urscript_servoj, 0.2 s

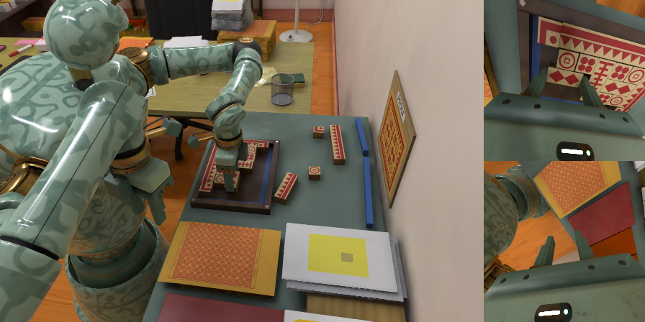R joints 138 57 -78 133 -99 133 -36, 337 -221 1041, 0 -1 -100, 94 -33 0, 39. L joints 105 28 -90 124 124 -110 -49, 411 72 839, 0 -1 -100, -1 100 -1, 61. Torso joints 177. Base. Camera 593 -574 1511, -17 72 -68, 98 17 -6
servoj([2.4098, 0.9995, -1.3573, 2.3284, -1.7217, 2.3133, -0.6269]) # right
rq_move(164) # right
servoj([1.8318, 0.4888, -1.5634, 2.1595, 2.1675, -1.9150, -0.8479]) # left
rq_move(113) # left
set_torso([0.177])
set_base([0.000, 0.000, 0.0000])

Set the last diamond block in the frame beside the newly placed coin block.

servoj([1.8285, 0.4894, -1.5655, 2.1654, 2.1625, -1.9127, -0.8438]) # left
rq_move(78) # left
set_base([0.000, 0.000, -0.0001])
